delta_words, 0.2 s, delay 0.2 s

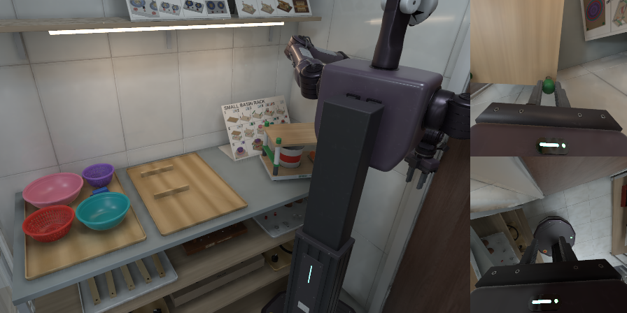R 718 661 1034, 1 100 0, 33 0 -94, 42. L 500 579 1541, 0 100 0, -15 0 99, 23. Base. Camera 823, 1 48 88, 100 -2 0

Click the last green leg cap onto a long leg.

R left 1 L right 1 down 6 near 1 close 23 B500500500
